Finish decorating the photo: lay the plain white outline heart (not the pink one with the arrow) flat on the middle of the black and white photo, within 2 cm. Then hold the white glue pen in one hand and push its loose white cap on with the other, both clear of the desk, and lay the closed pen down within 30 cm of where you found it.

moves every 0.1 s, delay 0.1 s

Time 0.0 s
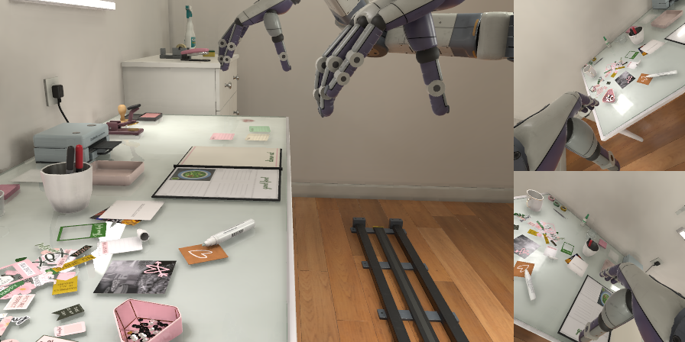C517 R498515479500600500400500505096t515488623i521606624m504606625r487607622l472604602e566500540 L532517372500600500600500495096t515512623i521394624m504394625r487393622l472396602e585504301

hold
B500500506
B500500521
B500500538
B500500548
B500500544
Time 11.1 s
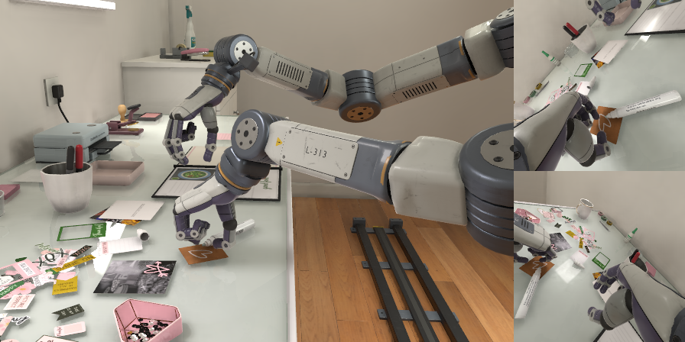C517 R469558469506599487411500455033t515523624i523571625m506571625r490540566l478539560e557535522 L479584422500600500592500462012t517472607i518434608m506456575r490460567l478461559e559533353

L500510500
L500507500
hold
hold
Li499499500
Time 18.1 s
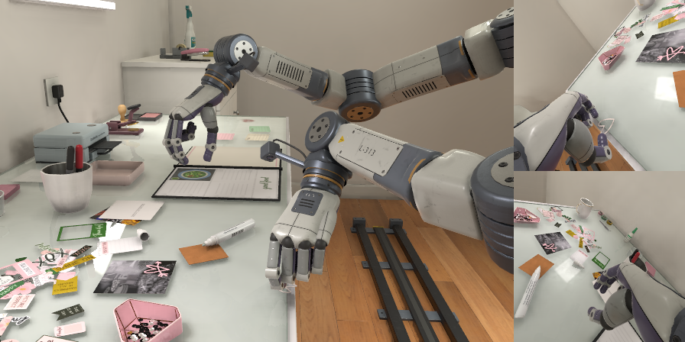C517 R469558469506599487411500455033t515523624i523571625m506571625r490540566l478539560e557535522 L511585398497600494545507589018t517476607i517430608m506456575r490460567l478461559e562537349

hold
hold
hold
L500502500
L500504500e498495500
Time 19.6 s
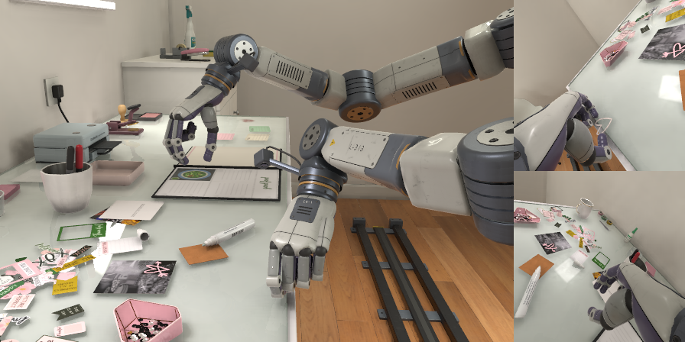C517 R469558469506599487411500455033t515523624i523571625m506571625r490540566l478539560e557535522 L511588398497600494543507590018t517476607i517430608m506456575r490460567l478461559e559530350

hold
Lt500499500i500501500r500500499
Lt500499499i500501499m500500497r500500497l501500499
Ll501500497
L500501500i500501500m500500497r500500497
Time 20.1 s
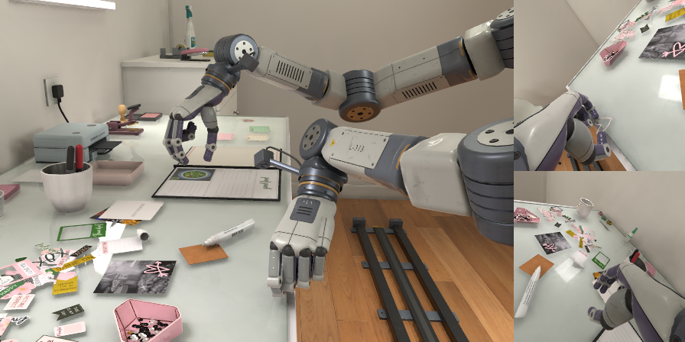C517 R469558469506599487411500455033t515523624i523571625m506571625r490540566l478539560e557535522 L511588398497600494543507590013t517473606i517433607m506456573r490460565l479461559e559530350

Lt500499500i500501501m500500497r500500497
Lt500499500i500501500m500500497r500499498l500499498
Li500502500r500499498
Lt500499500
hold
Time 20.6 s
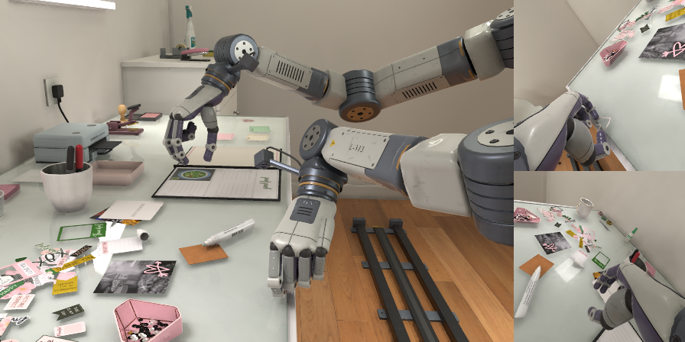C517 R469558469506599487411500455033t515523624i523571625m506571625r490540566l478539560e557535522 L511588398497600494543507590011t517471606i518434607m506456569r490459561l479460555e559530350

hold
Lt500497499i500503500m500500499r500499499l500500499
Lm500500498r500499498
Lm500500497l500499498
Lt501497499i501504499m500499498r500499498
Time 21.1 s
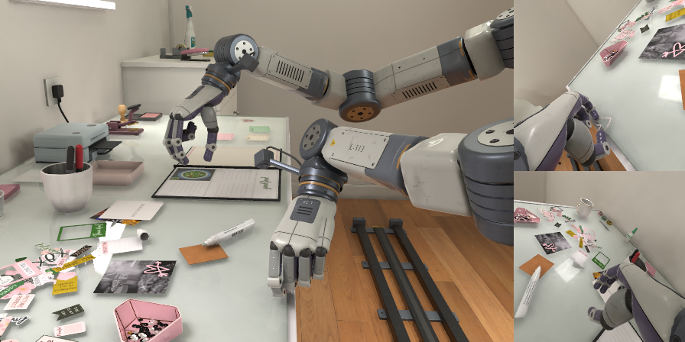C517 R470558469506599487411500455033t515523624i523571625m506571625r490540566l478539560e557535522 L511588398497600494543507590010t517471606i518435607m506456567r490458560l478460554e559530350

hold
Lm500500499e498494501
Lm500500499
L499500500i500503499e496490501
Le496491501
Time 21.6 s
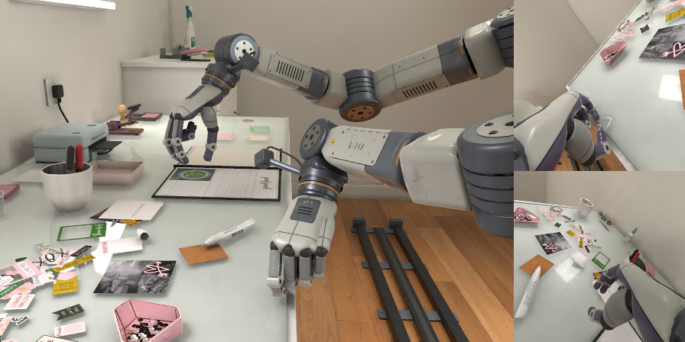C517 R470557469506599487411500455033t515523624i523571625m506571625r490540566l478539560e557535522 L511588398497600494543507590011t518471606i518435607m506456565r490458558l478459553e558529350

L499499500t500498499m500500501r500501501
Lt500498500i500502500m500500502l501501501e497491501
L500497500m500501503r500501502
L500494500t500499500i500501500l500501502e496487501
L500491500m500500502r500500502e496487500
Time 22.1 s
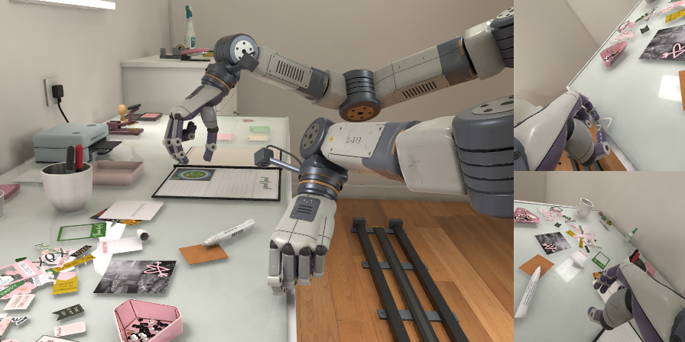C517 R469558469506599487411500455033t515523624i523571625m506571625r490540566l478539560e557535522 L511587398497600494543507590010t517471607i517435608m506456567r490459560l479460554e557524350

L499488500m500500502r500500502l500500502e496484499
L500487500m500500503r500500502l501500502e497487499
L500491500r500501502e498490499
Lt500500499m500500502l500501502
L500500500r500500501
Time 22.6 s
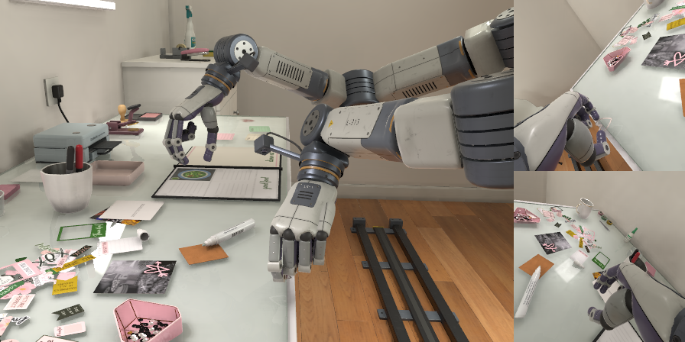C517 R470558469506599487411500455033t515523624i523571625m506571625r490540566l478539560e557535522 L511582398497600494543507590010t517471607i517435608m506456571r491459563l479460557e555518350

Li500500499m500500501r499500501
Lm500500501
L497498500500502500500r500500501
L491494501500506500500t500498500i500502500
L483493501500511500500m500500498r500500499l501499499
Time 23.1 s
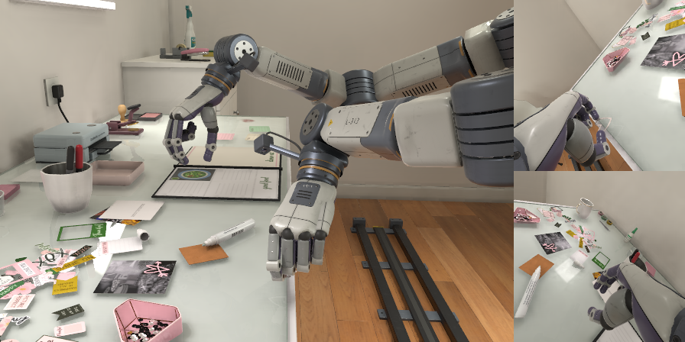C517 R469558469506599487411500455033t515523624i523571625m506571625r490540566l478539560e557535522 L510582398497600494544507589010t517471606i518435607m506457572r490460564l478461558e555518350

L477495502500516500500m500500497r500500497l501499498
L473498502501519499500
L470499502501520499500i500502499m500500498r500499498l500500498
L470499501501520500500e500490495
L471500502500520500500
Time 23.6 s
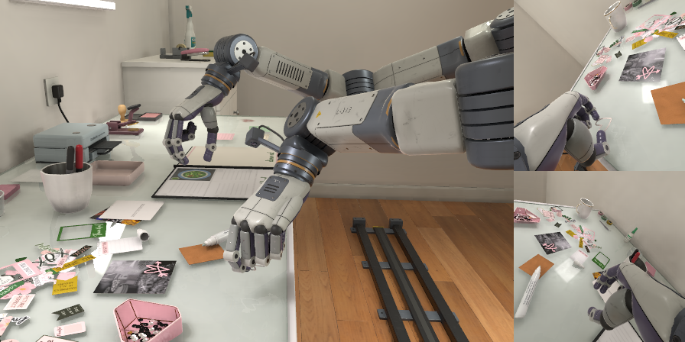C517 R469558469506599487411500455033t515523624i523571625m506571625r490540566l478539560e557535522 L498580399497600495568505573010t517471606i517435608m506457569r490459561l479460555e555514349

L471499502500520500500i500501500m500500501r500500501l500500501
L471500502501520500500t500499500m500500502
L471500501501520500500r500501502l500500502
L471500502501520500500m500500502
L471500503501520500500
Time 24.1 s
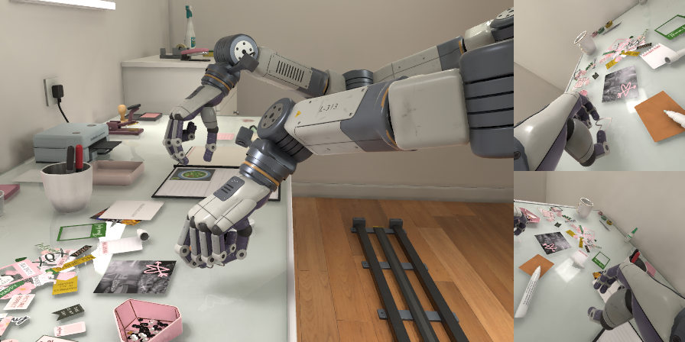C517 R469558469506599487411500455033t515523624i523571625m506571625r490540566l478539560e557535522 L483580400497600497589504546010t517471607i517435608m506457570r490459563l478460557e555511347

L471500503501520500500r500500501e498498504
L471500502501520499500m500500501l501500501
L471499502501520499500r500500501
L471500502501520500500m500500501
L471500503501520500500
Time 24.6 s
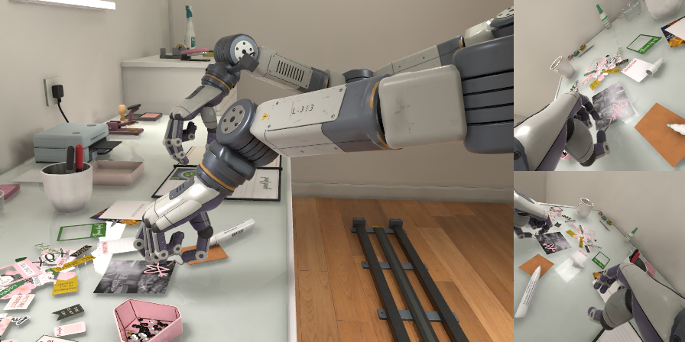C517 R469558469506599487411500455033t515523624i523571625m506571625r490540566l478539560e557535522 L469580401498600499599502513010t517471607i517435608m506457572r490460564l479460558e554511350

L471500503501520500500
L471500503501520500500
L475504502501517500500
L482511501501512500500
L490516501500506501500m500500501
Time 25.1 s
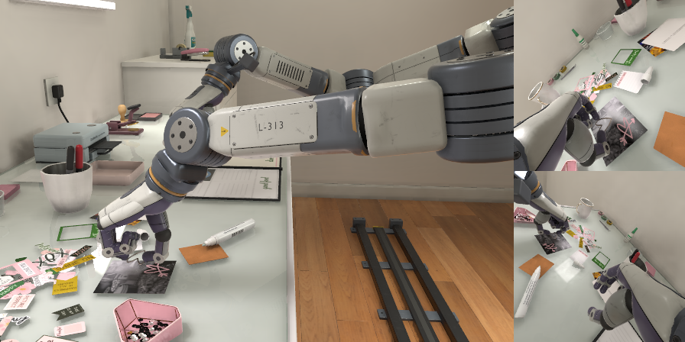C517 R469558469506599487411500455033t515523624i523571625m506571625r490540566l478539560e557535522 L455580402499600500598501481010t517471607i517435608m506457572r490460564l479460558e552515360

L496517500
L499514500
L500510500500500500500r500500501
L500506500
hold
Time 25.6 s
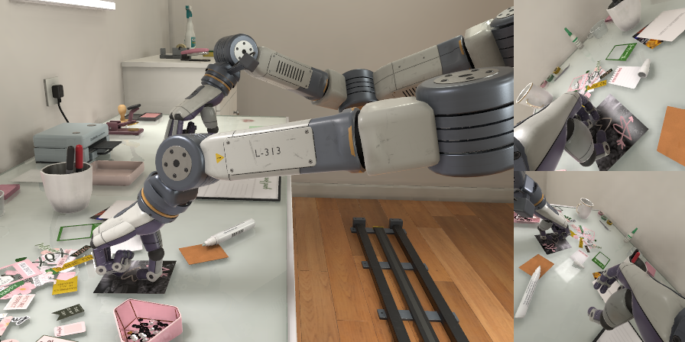C517 R469558469506599487411500455033t515523624i523571625m506571625r490540566l478539560e557535522 L453587402498600500597502478010t517471607i517435608m506457573r490460565l479460558e553520367

hold
hold
L499500500
L498500501t500501500i500499500l500501501
L497501502498500500500t500504500i500496500m500500501
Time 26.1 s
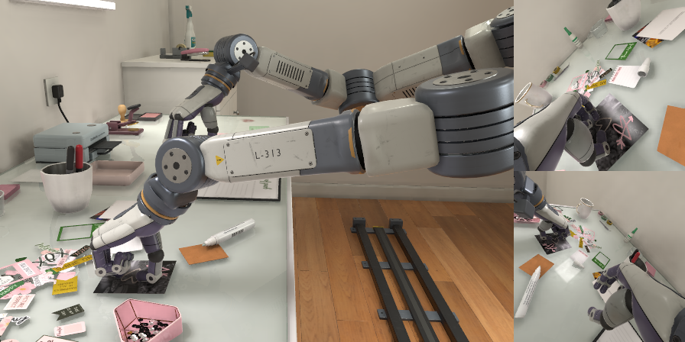C517 R469558469506599487411500455033t515523624i523571625m506571625r490540566l478539560e557535522 L453587402498600500597502477010t517471607i517435608m506457573r490460565l479460558e553521368

L497500502495500501500t499506500i499494500r500500501
L498500501490500502500t499506500l500500501
L499500501487500503500t500505500
L499500502486500504500
L500500502486500504500i500499500
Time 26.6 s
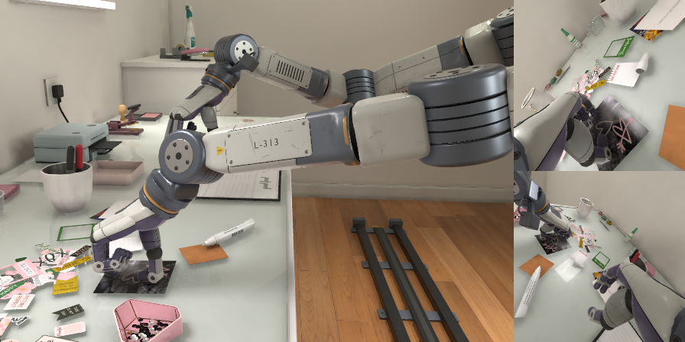C517 R470558469506599487411500455033t515523624i523571625m506571625r490540566l478539560e557535522 L452587403495599487597502477020t517478607i517430608m506457574r490460566l479461560e552520373

L500500502488500503500
L500500500492499502500t500499500i500499500
L501500500496499501500e500504501
L502499499499500500500t500498500
L502496499504500498500t500499500
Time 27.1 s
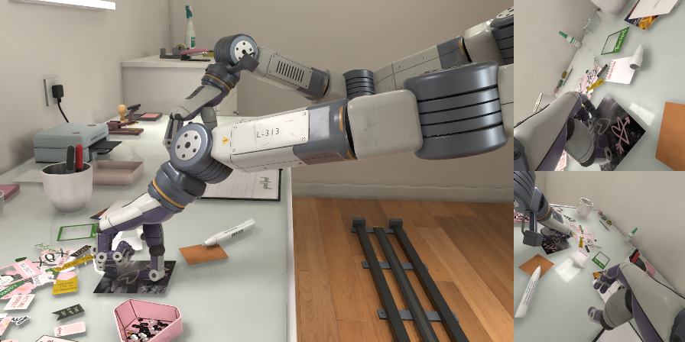C517 R469558469506599487411500455033t515523624i523571625m506571625r490540566l478539560e557535522 L452587403491596472597502478020t517478607i517429608m506457574r490460566l479461560e552519377

L502490498509500498500
L501483498512500497500
L501479498512501497500
L500477499511501497500
L500480499510500498500
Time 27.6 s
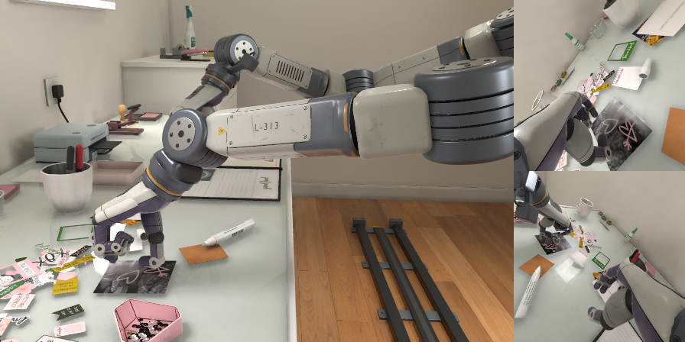C517 R469558469506599487411500455033t515523624i523571625m506571625r490540566l478539560e557535522 L453581402495599488597502477020t517477607i517429608m506457574r490460566l479461560e552518368

L500487500
L500495500503500499500
hold
hold
hold
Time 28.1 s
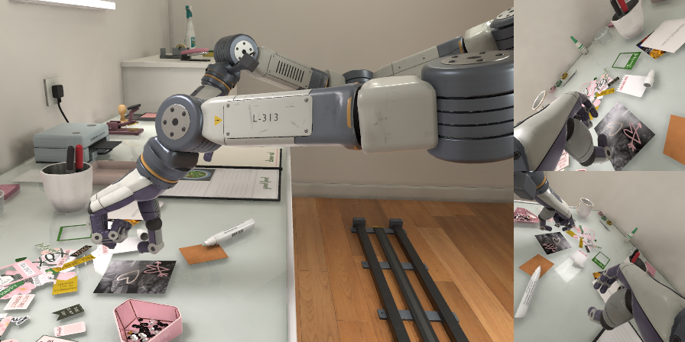C517 R469558469506599487411500455033t515523624i523571625m506571625r490540566l478539560e557535522 L453576403497600495597502477020t517477607i517429608m506457574r490460566l479461560e552516364

hold
hold
Lt500502504i500497506m500500505
Lt501511513i501486515m499495523
Lt500523517i503474516m498473543
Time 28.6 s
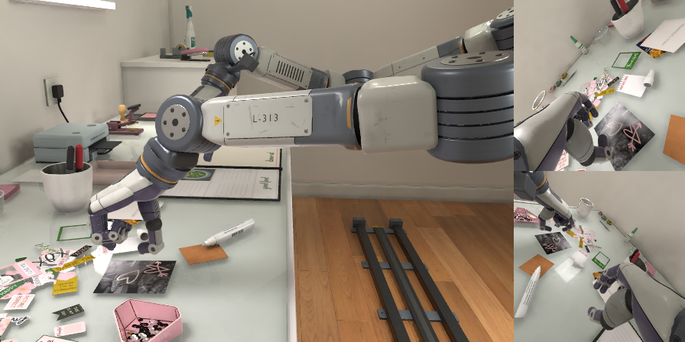C517 R469558469506599487411500455033t515523624i523571625m506571625r490540566l478539560e557535522 L453576403497600495597502477022t517478609i517426612m506457577r490460566l479461560e552516364

Lt499530511i505473509m499448543
Lt500523504i506482502m499445526
Lt498511500m502465507
Lt498505499i502498499m502483500
hold
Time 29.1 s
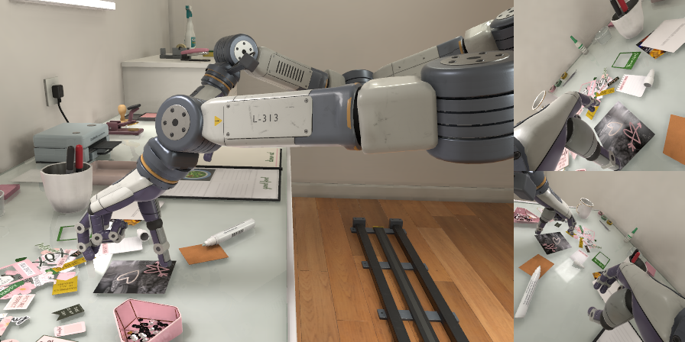C517 R469558469506599487411500455033t515523624i523571625m506571625r490540566l478539560e557535522 L453576403497600495597502477096t516511624i523396625m505398625r490460566l479461560e552516364

Lt499499500i501501500m501501500
R497501494 L505499505500502500500t500489501i501510500m500512500
R492503486 L512497512500504500500t500484501m500512500
R487505478 L520495521500507500500t500486501i500507499m500512500
R485506475 L526494528501509499500t500488500i500508499m500512500
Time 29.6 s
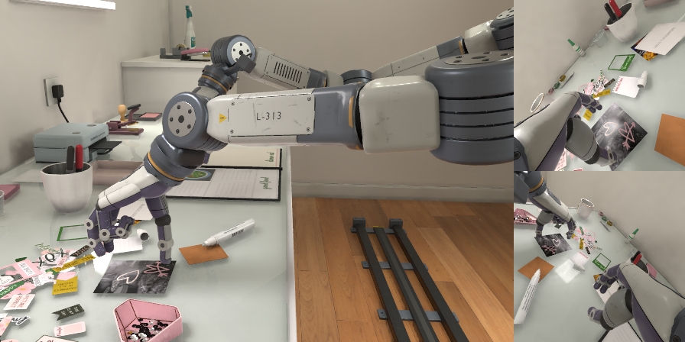C517 R467558466507599487411500455033t515523624i523571625m506571625r490540566l478539560e556535520 L456575406497600495597502474077t515499624i524408626m506406625r490460566l479461560e552516362

R484506474 L531493533501510498500t500487500i500511500m500512500
R484506474 L533492535501511498500t500487500i500511500m500512500
R484506474 L532492535501511499500t500489500i500512500m500512500
R484506474 L532492534502511499500t500495500i500508500m500507500e500494494
R485507474 L532492534502511498500t500497499i500503499m500502499r500500499l500500499e500494497
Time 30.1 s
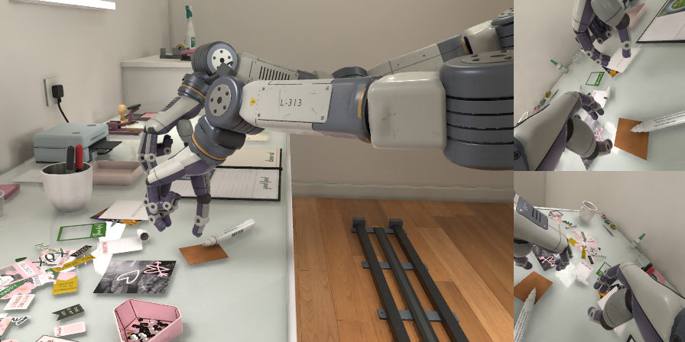C517 R460561453507599487411501455033t515523624i523571625m506571625r490540566l478539560e550533507 L471572422497600497590501457043t515481625i524423626m506425625r490460566l479461560e553515356

R485506475 L531492534501511498500t500498500i500505500m500504500r499500500l501500500
R485507475 L532493535501511498500t500501500i500501500m500501500l501500500
R485508477499500500500 L532493534501510499500t500495500i500503500m500503500r500500499l500500499
R488511480 L529496530501509499500t500499500i500501500m500500501r501500500l499500500
R491513486 L522502523501508499500t500493499i500504499m500503499r500500499l500500499
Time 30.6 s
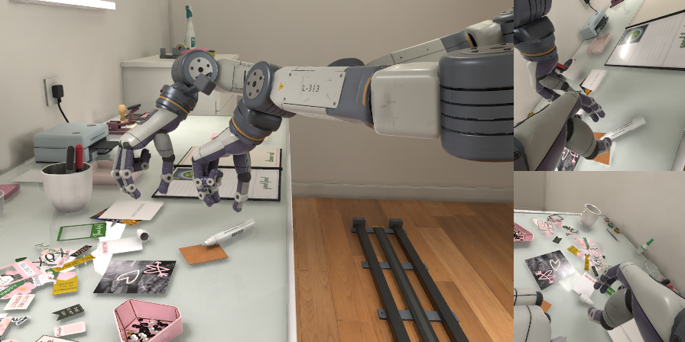C517 R452565441507599487411501455033t515523624i523571625m506571625r490540566l478539560e545527492 L487568439499600499581500442035t515478624i524428625m506428625r490460565l479461559e553514356

R495516491 L514509516501506499500t500499500i500501500m500501500r500500501l500500501
R497519496 L507515509t500501500
R499516498 L502514503t500502501
Lt500501500
L500501500
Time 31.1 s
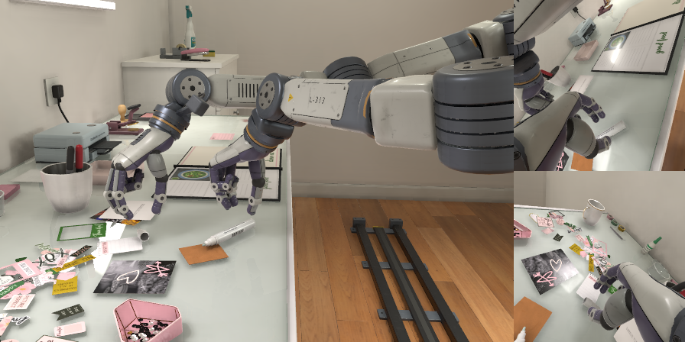C517 R450573437507599486411500455033t515523624i523571625m506571625r490540566l478539560e544526484 L492573445500600500577500436033t515477625i524429625m506429625r490460566l478461560e553517358

hold
R500500501
hold
hold
R500503500 L500503500
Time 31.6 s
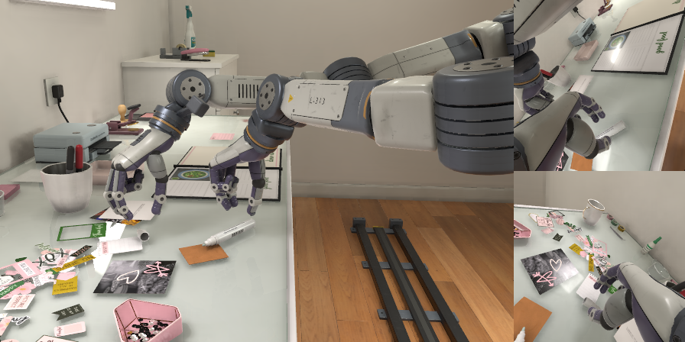C517 R450573437507599486411500455033t515523624i523571625m506571625r490540566l478539560e545527484 L492573445500600500577500436033t515477624i524429625m506429625r490460566l478461560e553517358

R500508500 L500509500
R499514500 L500514500e500503502
R499516500 L500515500
R499514500 L499513500
R500512500 L500512500
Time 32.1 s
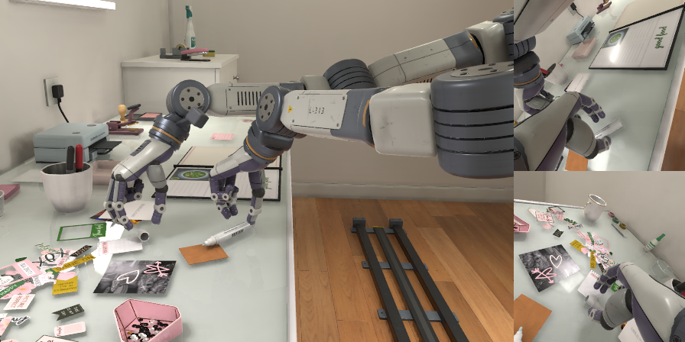C517 R450578437507599486411500455033t515523624i523571625m506571625r490540566l478539560e545527483 L492578445500600500577500436033t515477624i524429625m506429625r490460566l478461560e553518359

R500510500 L500511500
R500511500 L500511500
R500508500 L500508500
hold
hold
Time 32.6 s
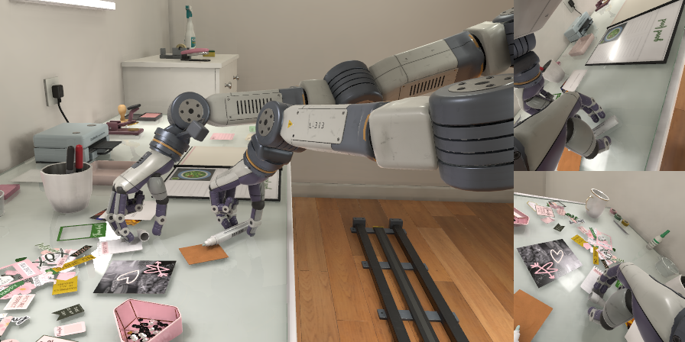C517 R450583437507599486411500455033t515523624i523571625m506571625r490540566l478539560e545528480 L492583445500600500577500436033t515477624i524429625m506429625r490460566l478461560e554521360

Li500501500m500501500
Rt500504500i500496500m500496500 Lt500496500i500504500m500505500
Li500504500
Rt500504500i500496500m500496500 Lt500496500i500504500m500505500
Rt500503500i500496500m500496500 Lt500496500i500505500m500505500
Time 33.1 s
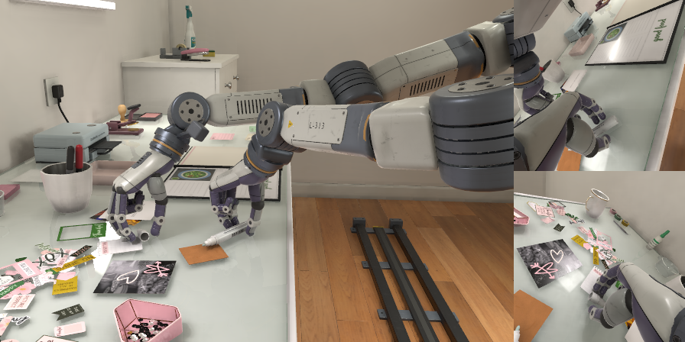C517 R450583437507599486411500455026t515526624i523567625m506568625r490540566l478539560e545528480 L492583445500600500577500436025t515474624i524433625m506433625r490460566l478461560e554521360

Rt500503500i500496500m500496500 Lm500505500
Rt500503500i500496500m500496500 Lt500497500i500505500m500505500
Rt500503500i500496500m500496500 Lt500497500i500505500m500505500
Rt500503500i500496500m500496500 Lt500496500i500505500m500505500
Rt500503500i500496500m500496500 Lt500501500i500505500m500500499
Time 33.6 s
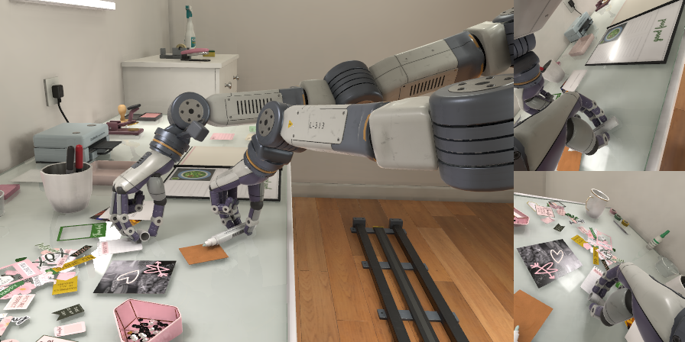C517 R450583437507599486411500455016t515531624i523562625m506562625r490540566l478539560e545528480 L492583445500600500577500436015t515470624i524440625m506440626r490460566l478461560e554521360

Rt500499500i500498500m500496500 Lt500496499i499502499m500502499
Ri500501500m500496500 Lt501489497i499504498m500505498r500500498l501500498
Rt500505498i500498499m500499499 Lt501482494i499505497m499508497r500500497
Rt501513496i499495498m500498498r500501498l501500498 Lt502482494i499507497l501499497
Rt501519494i499492497m500495497r500500497 Lt501483495i498508498m499509497r500500497
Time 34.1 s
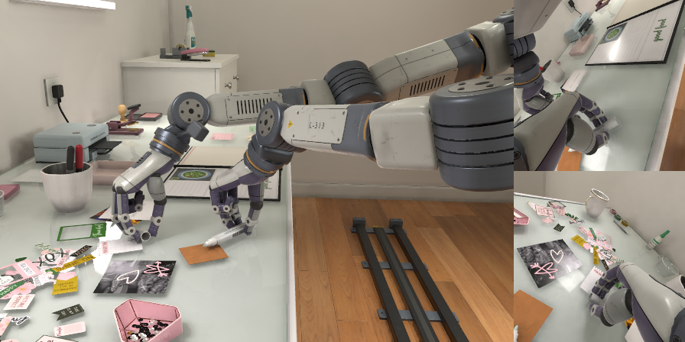C517 R450583437507599486411500455013t515531624i524560625m506558625r490540566l478539560e545528480 L492583445500600500577500436012t515468624i524441625m506441625r490460564l479461558e554521360

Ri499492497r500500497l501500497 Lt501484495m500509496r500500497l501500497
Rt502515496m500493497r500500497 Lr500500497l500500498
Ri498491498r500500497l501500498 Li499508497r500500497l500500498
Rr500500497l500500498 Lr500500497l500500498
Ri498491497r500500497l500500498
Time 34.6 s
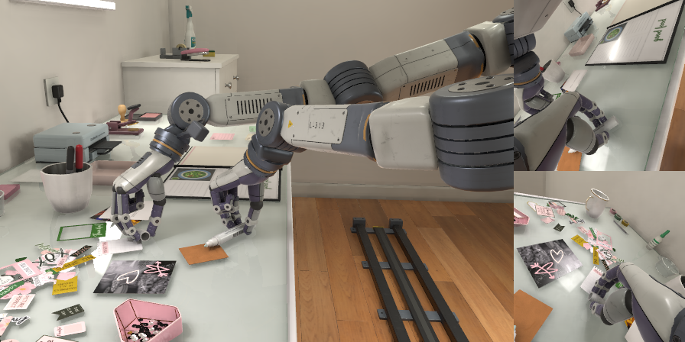C517 R450583437507599486411500455011t515533624i524560625m507559625r490540561l479539556e545528480 L492583445500600500577500436012t515468624i523441625m506442625r490460560l479460554e554521360

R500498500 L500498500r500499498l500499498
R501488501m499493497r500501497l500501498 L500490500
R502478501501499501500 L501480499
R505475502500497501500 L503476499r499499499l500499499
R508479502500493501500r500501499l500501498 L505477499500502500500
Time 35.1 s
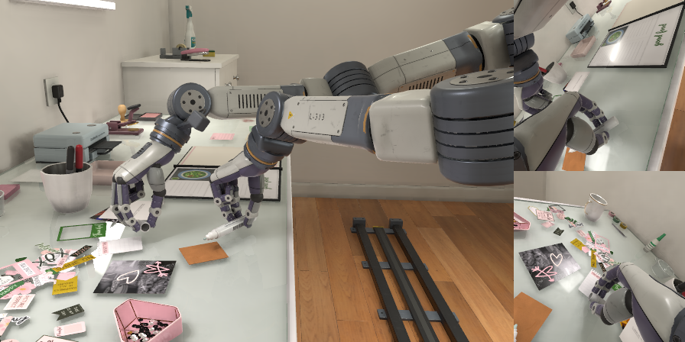C517 R450577438506599487411500454011t515533624i524559625m506559625r490541557l478540553e545528483 L492578445500600500577500436012t515468624i524441625m506442625r490459557l478459552e553520359

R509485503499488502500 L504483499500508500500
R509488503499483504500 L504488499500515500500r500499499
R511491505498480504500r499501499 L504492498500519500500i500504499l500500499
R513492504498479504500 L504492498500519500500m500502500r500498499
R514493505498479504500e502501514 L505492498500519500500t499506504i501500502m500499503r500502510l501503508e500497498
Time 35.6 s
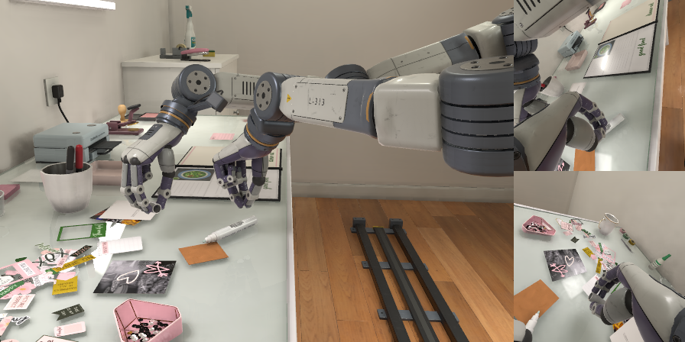C517 R455570439504599487425494434011t515533624i524559625m506559625r490542556l478541551e546530490 L495571444500600500563500422000t516456621i523447624m506448622r490458556l478458551e553517356

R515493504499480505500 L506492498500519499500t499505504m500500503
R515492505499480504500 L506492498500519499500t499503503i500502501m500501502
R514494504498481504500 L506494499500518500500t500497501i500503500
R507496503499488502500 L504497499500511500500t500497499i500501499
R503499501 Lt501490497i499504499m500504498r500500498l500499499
